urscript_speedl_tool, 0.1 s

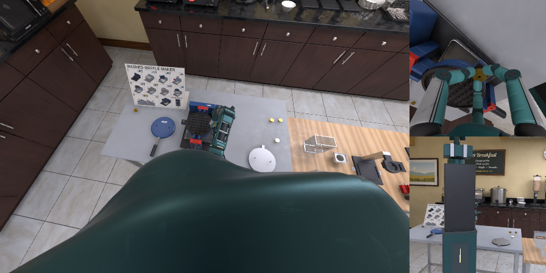R 73 770 453, -13 99 4, 4 4 -100, 20, tips 0 -14 150, 17 10 151, -18 11 153. Base. Camera 902, 0 90 43, 100 0 0

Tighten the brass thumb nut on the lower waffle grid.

speedl(in_tool([0.000, 0.004, 0.001, 0.00, 0.00, 0.00]), a=5)
rq_move(221)
set_thumb([0.005, -0.059, 0.045])
set_index([0.075, 0.030, 0.080])
set_middle([-0.075, 0.040, 0.095])
set_base([0.000, 0.000, 0.00])
